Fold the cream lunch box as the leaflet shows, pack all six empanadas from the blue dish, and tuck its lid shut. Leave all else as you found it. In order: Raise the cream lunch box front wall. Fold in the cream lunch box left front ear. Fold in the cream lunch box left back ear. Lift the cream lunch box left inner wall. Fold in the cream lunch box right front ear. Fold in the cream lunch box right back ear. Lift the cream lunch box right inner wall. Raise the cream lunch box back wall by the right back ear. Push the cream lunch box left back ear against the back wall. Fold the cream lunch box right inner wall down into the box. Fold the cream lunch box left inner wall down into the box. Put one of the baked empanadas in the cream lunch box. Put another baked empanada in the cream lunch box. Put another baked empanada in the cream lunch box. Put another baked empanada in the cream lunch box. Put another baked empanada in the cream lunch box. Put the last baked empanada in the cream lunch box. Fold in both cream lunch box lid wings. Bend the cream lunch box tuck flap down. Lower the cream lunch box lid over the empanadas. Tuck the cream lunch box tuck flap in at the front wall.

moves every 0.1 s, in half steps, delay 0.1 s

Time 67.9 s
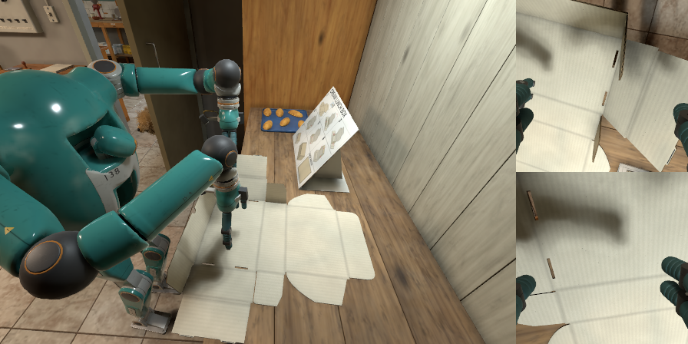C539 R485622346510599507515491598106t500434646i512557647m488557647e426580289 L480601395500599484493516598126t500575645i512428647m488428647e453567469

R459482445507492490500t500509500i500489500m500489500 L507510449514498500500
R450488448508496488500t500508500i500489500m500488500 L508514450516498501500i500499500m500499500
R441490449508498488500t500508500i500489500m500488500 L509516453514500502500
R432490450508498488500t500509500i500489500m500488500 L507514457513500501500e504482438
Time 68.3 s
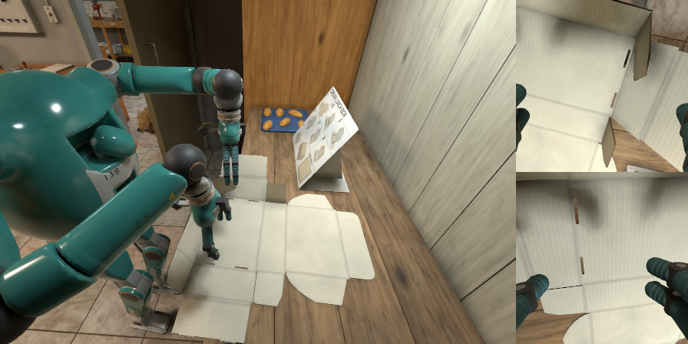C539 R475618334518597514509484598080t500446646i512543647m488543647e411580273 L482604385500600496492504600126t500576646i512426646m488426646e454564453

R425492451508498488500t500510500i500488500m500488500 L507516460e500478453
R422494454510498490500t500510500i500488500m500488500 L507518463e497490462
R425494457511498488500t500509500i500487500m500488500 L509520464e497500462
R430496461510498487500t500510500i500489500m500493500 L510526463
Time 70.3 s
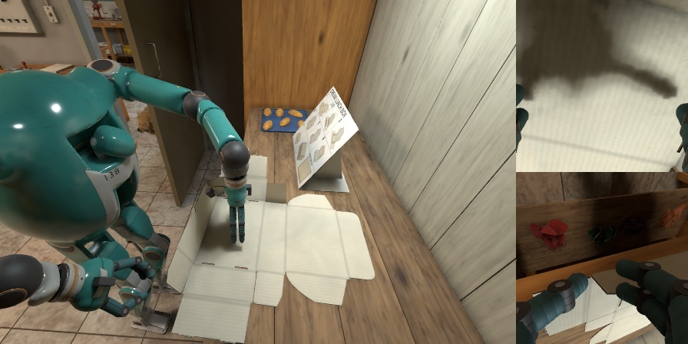C539 R437635311545582535494463593024t500479645i512520647m488520647e354557253 L486640365500600500492500600126t500576646i512426646m488426646e450578432

R509522503 L500526500
R510522504 L500522500
R511520505 L500520500
R513520507 L499524501t500499500
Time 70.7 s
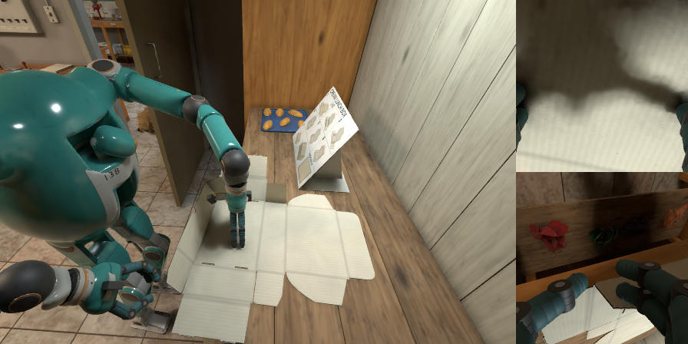C539 R439639312545582535494463593024t500479645i512520647m488520647e355567252 L486644365500600499492501600126t500576645i512426646m488426646e450580432

R510514504 L499524501
hold
R504500498 Lt500497501
R504498498 Lm500501501
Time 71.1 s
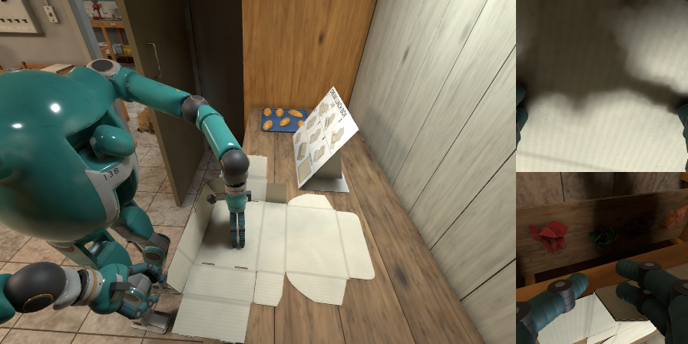C539 R440641313545582535494463593024t500479645i512520647m488520647e355571252 L486644365501600498492502600126t500577644i512426646m488425646e450581432

R508498497 Li500501501
R531498493496500502500 L500524500t500496502
R555500494493502502500
R568500501493504504500 Lt500495502
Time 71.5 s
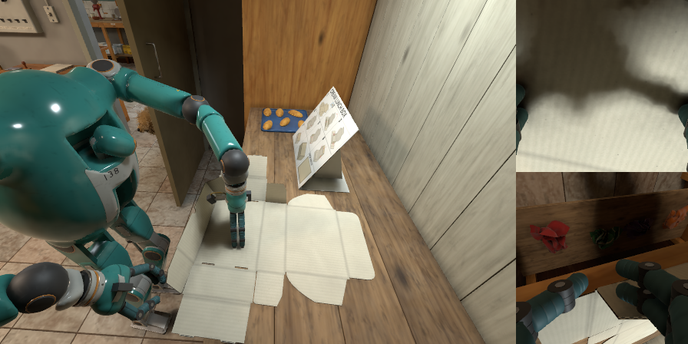C539 R444641312544583533495465594024t500479645i512520647m488520647e360576253 L486644365501600498492502600126t500577644i512426647m488426647e450581432

R567496511496502510500
R560488527496502519500 Lt500494503m500501500
R556484539495504526500
R554486548494502533500 Lt500493503i500501500
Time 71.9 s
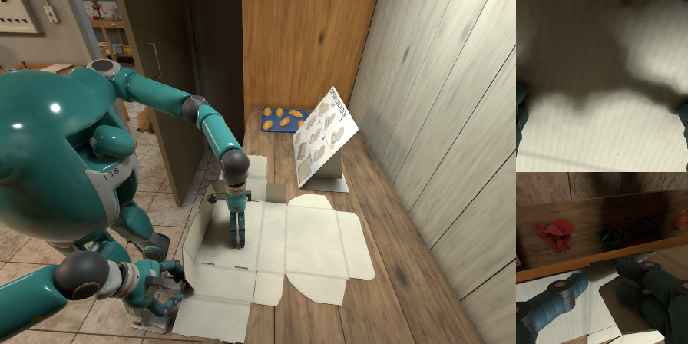C539 R457640316535589530501468595023t500479645i512520647m488519646e378586257 L486644365501600498492502600126t500577644i512426647m488426647e450581432

R548490551495502537500m500502501 Lt500493503
R547494555495502540500 Lt500493503
R546500560495500540500 Lt500492503
R531504560494500533500 Lm500502501
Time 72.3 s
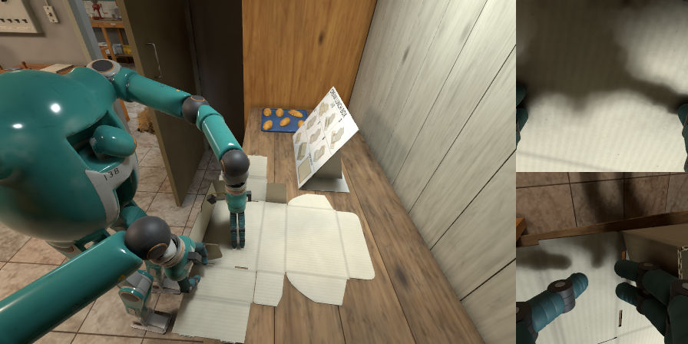C539 R467639327509596526510473596023t500479645i512519646m488520647e404590271 L486644365501600498492502600126t500577645i512426646m488426646e450581432

R511510555494500524500i500502500
R487516548495500520500
R474518542496500516500m500500499 Lt500492504i500502501
R482512525 Lt500491504
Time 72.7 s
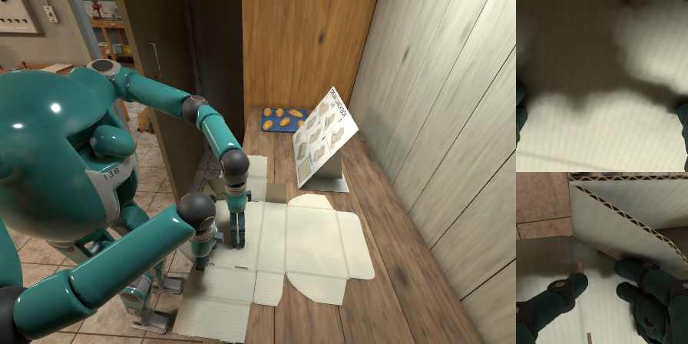C539 R465642340490597522515479597024t500479645i512519646m488520647e414592281 L486644365501600499492501600126t500576645i512425646m488425646e450581432

R499502501500500500500i500502501
R525488468503500491500i500502501 Lt500491503m500503502
R542474435507500481500
R520476412510502471500 Lt500491503i500503501
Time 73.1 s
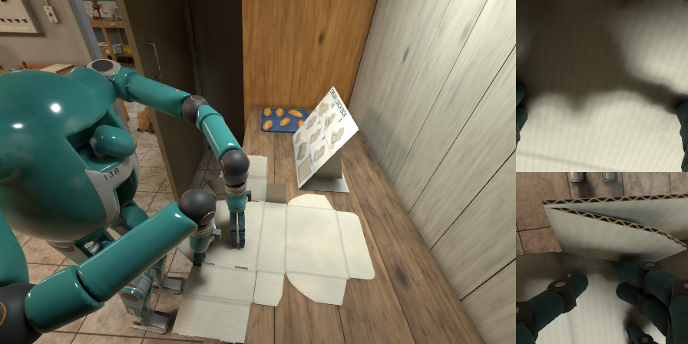C539 R468640337494597523514478596024t500479645i512521647m488520646e412591277 L486644365501600499492501600126t500576645i512425646m488425646e450581432

R496486400512500467500
R521492407512498464500i500499500
R566494422512498461500
R603500438513496463500 Lt500490503m500504501
